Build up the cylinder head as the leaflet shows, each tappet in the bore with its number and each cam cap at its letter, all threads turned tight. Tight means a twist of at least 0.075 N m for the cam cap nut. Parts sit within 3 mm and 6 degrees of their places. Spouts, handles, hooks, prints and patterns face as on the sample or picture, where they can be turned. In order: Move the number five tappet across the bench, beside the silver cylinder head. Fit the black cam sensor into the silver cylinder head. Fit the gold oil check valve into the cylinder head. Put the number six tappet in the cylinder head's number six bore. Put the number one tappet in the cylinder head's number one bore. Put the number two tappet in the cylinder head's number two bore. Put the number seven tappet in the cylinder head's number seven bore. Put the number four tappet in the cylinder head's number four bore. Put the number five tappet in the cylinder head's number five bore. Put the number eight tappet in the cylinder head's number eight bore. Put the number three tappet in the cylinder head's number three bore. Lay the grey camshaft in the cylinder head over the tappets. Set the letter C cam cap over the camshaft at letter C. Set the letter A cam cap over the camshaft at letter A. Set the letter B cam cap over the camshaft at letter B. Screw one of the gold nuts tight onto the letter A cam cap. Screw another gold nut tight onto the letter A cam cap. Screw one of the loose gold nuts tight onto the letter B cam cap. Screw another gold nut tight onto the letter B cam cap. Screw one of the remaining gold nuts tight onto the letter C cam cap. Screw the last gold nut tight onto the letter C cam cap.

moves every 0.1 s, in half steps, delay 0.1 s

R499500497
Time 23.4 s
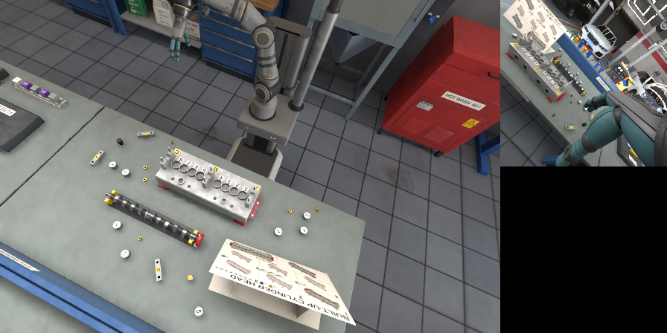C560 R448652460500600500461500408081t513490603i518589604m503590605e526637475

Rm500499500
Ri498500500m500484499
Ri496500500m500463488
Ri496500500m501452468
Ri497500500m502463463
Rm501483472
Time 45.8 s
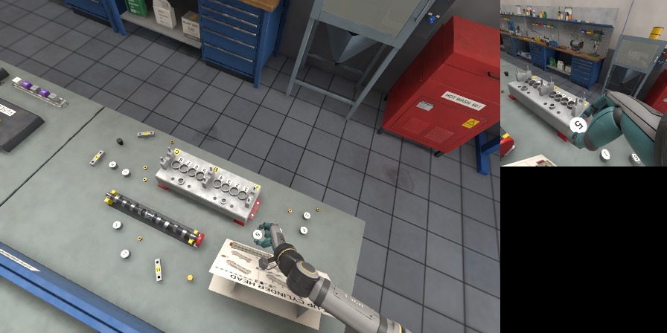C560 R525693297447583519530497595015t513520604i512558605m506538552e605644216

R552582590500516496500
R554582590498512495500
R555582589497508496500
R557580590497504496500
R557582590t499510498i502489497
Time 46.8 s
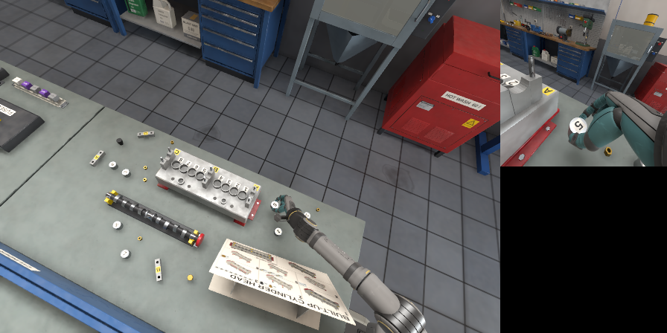C560 R547727333453586520536499593015t511520604i513557605m506538552e605664237

R533554542t502511498
R519530525
R508514511500498500500
hold
hold
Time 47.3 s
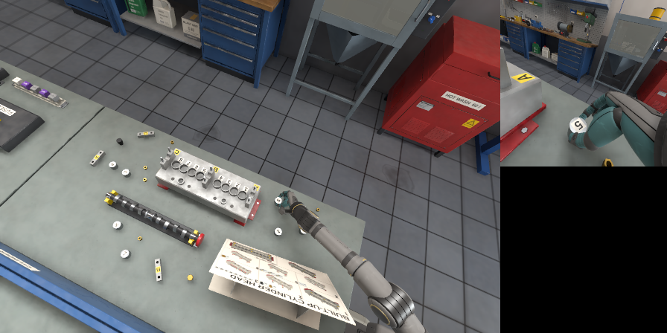C560 R553737340453587517534500594015t512520605i513557605m506538552e609674244

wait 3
R498498499
R497498496
hold
hold
R500498500
hold
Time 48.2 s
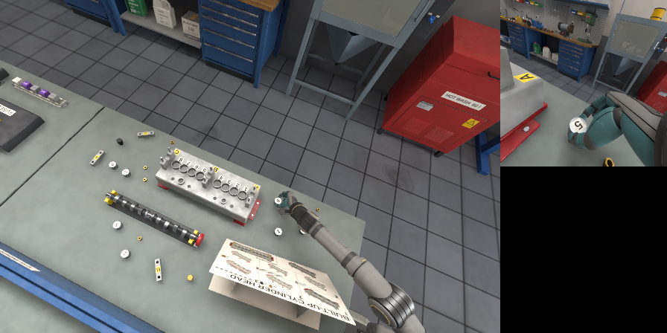C560 R552737340453587517534500594015t512520605i513557605m506538552e609674244

hold
R502502501
R502506501499500502500
R502510501
R502510501
R503510499499500502500
R500510500
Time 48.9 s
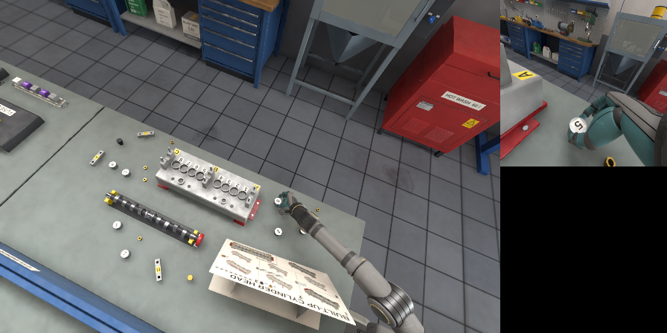C560 R553739340453586517534501594015t512520605i513557605m506538552e609675244

R500510500t502511498i501491498
R500508500
hold
hold
hold
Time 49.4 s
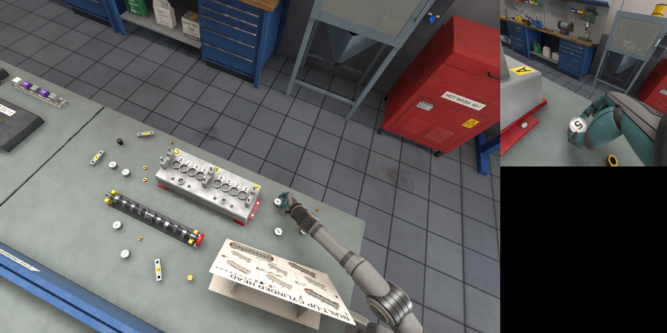C560 R553740340452586516534501594015t513520605i512557605m506538552e609676245

Rt501509498i501491498
Rt500504499i500496499
Rt500499500i500501500
R500496500t500499500
R500484500t500498500i500502500
R500472500t500498500i500502500
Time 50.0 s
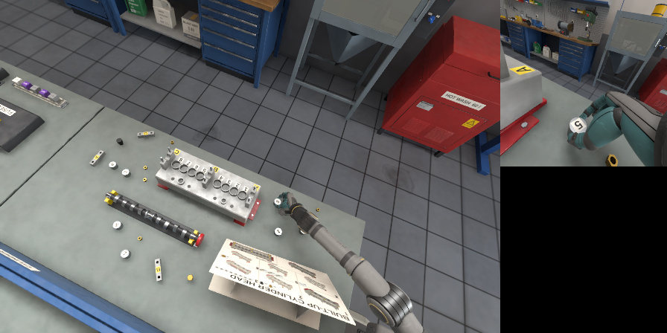C560 R553740340452586516534501594018t513518605i512559605m506538552e609675244

R500464500t500496500i500504500
R500466500t500495500i500506500m500499504
R501476498m500499505
hold
Rm500500505
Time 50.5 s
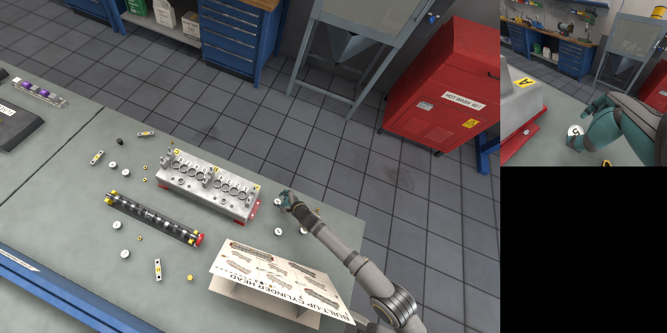C560 R553734340452586517534501594025t513513605i512565605m506537556e610672244

Rm500500505
hold
Rm500500503
hold
R499500502
hold
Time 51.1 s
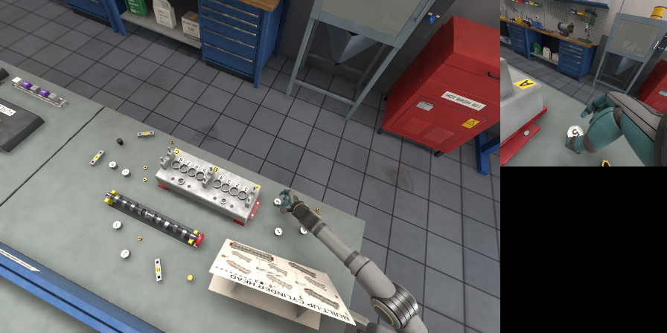C560 R553734340452586516534501594026t513513605i512566605m506537562e610672244

hold
R502500501
hold
hold
R498476495499498497500
R496450485498496495500
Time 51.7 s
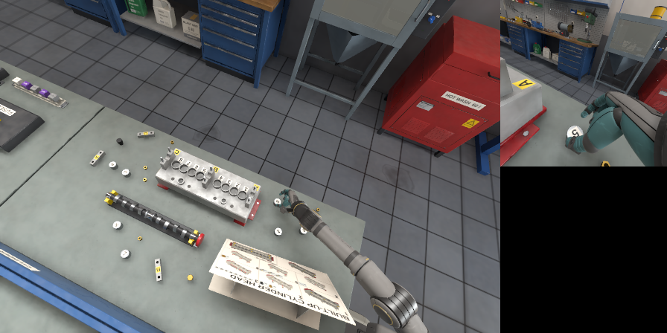C560 R553733340452586516534501594026t513513605i512566605m506537562e610672244

R492420461495490487500
R488408437493484477500e512424470
R486404413491478469500
R486408400490474466500
R490414391492472465500
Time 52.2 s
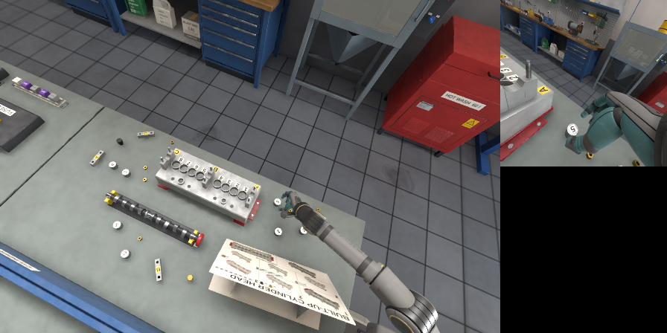C560 R551717329463593509525501597026t513513605i512566605m506537562e611660239

R495420386494472466500
R500422385495470469500
R503424384496470471500
R507424384499468475500
R510426383500466478500
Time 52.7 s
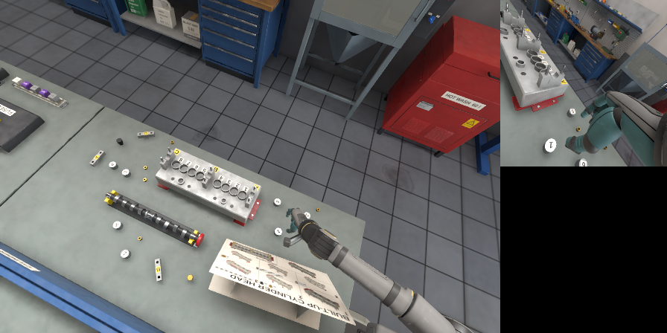C560 R552699302487599500501500600026t513513605i512566605m506537562e617640223

R510424383501462480500
R509426384501460485500
R508426386502456487500
R508430391503456490500
R503432397502454492500
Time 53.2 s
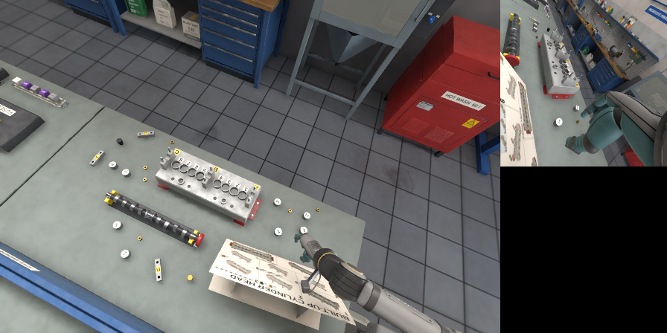C560 R554683277498600500471500596026t513513605i512566605m506537562e629629208

R499436404501452494500
R498440412500452496500
R496446416499452497500
R493456421500452500500
R492466425500452500500
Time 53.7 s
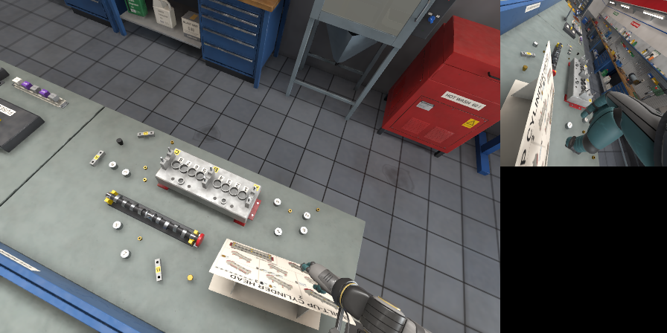C560 R554670257501600501439500579026t513513605i512566605m506537562e639625197

R490478429500452500500
R491490431498454499500
R489504435497454501500
R489514439497456501500
R489518448497462501500
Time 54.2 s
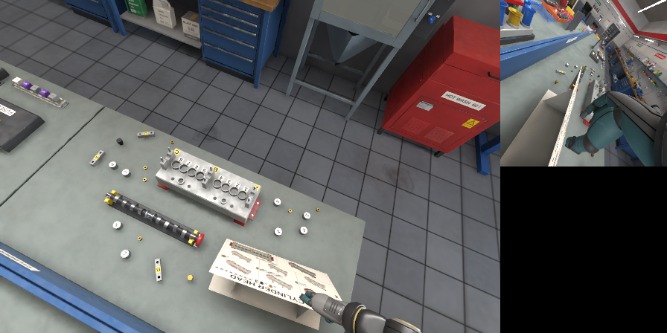C560 R552668242500600501416500554026t513513605i512566605m506537562e644625192

R491516463498472499500
R496512480498484499500
R497504492
hold
hold
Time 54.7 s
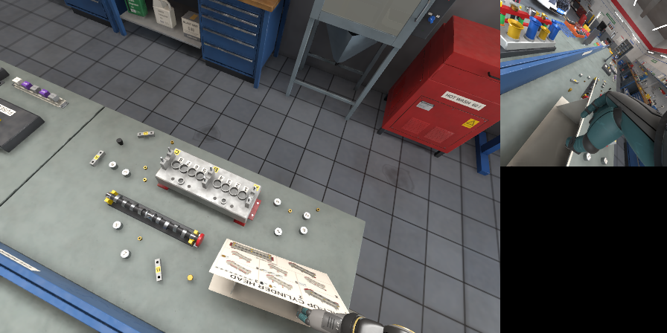C560 R551671236500600500409500542026t513513605i512566605m506537562e645625191

hold
R501500503
hold
B500498500
B500492500
B499482500
B499472500
B499462500
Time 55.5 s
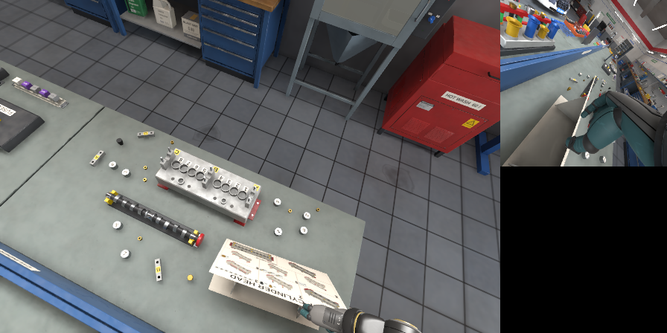C560 R553671240500600500409500542026t513513605i512566605m506537562e646625194

B499454500
B498446500
B497440499
B497435499
B498431500
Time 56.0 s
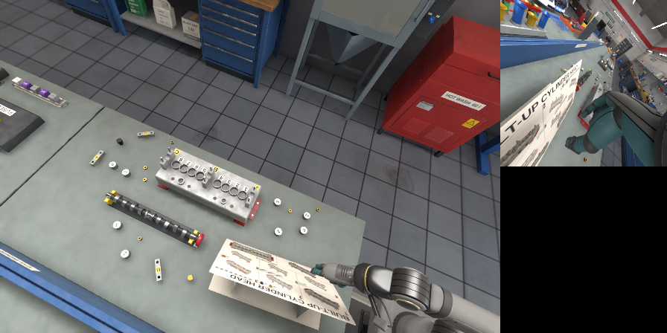C560 R567671267500600500410500543026t513513605i512566605m506537562e660625222

B498428500
B497427500
B497427500
B497429500
B498431499
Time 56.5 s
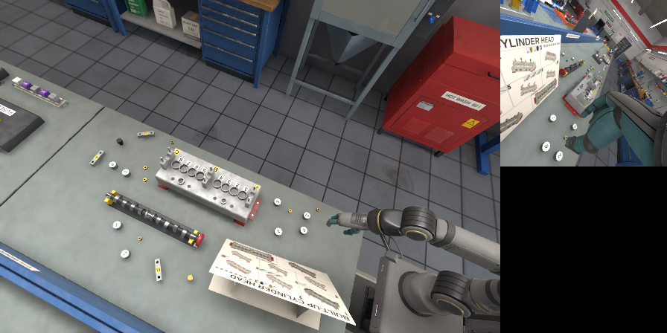C560 R584671301500600500410500543026t513513605i512566605m506537562e677625255

B498435499
B498441500
B498448500
B498455500
B499463500
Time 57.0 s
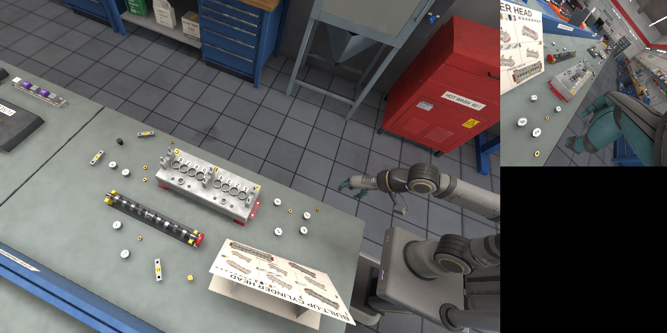C560 R597671327500600500410500543026t513513605i512566605m506537562e691625281

B499472500
B500482500
hold
hold
hold
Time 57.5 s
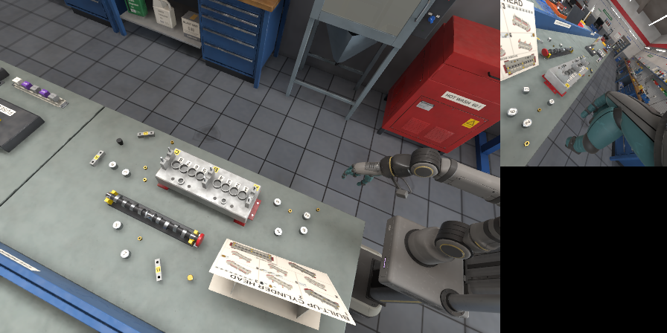C560 R601671334500600500410500543026t513513605i512566605m506537562e694625288

hold
hold
hold
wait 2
B500498503
B500495509
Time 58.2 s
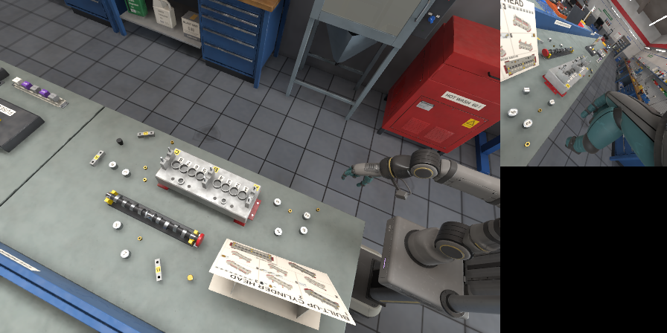C560 R601671334500600500410500543026t513513605i512566605m506537562e694625288

B500492516
B500488523
B501484530
B501480537
B501476544
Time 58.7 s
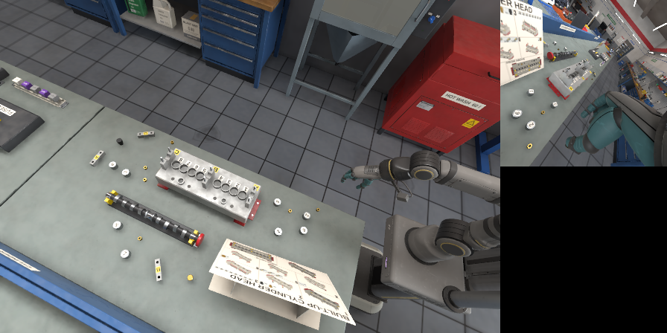C560 R599671331500600500407500537026t513513605i512566605m506537562e696625292

B501473550
B502470556
B502468561
B502465566
B503462571
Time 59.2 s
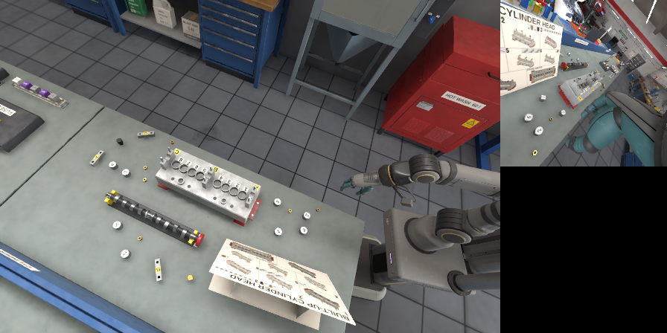C560 R597671324500600500402500519026t513513605i512566605m506537562e699625303

B503459575
B503458579
B503456582
B504455585
B504454587
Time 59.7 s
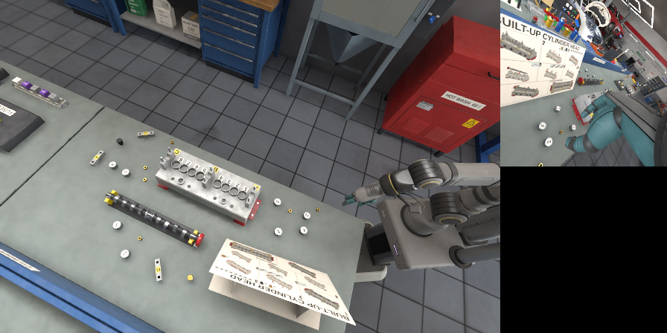C560 R597671311500600500401500489026t513513605i512566605m506537562e700625323

B505453588
B504452589
B504452589
B504453589
B505453588
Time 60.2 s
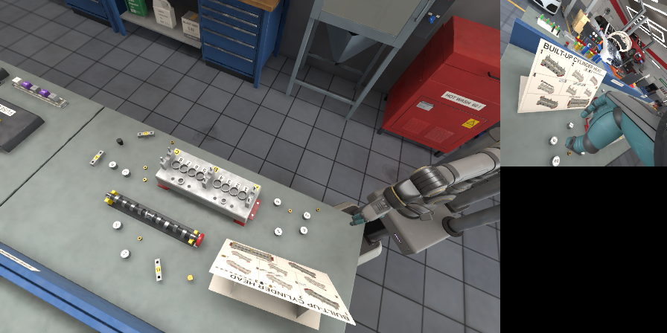C560 R600671298500600500409500458026t513513605i512566605m506537562e695625342

B504454587
B504455585
B503456583
B503457579
B503460575
